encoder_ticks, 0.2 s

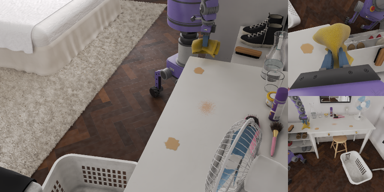R joints 32 16 9 25 -23 10 -55, 418 -313 856, 0 0 -100, -49 87 0, 20. Torso joints 105. Base. Camera 1352 -1473 1678, -62 46 -64, 63 78 -4
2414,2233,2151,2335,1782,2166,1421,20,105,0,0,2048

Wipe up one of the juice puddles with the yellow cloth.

2404,2243,2159,2325,1782,2169,1411,11,105,0,0,2048
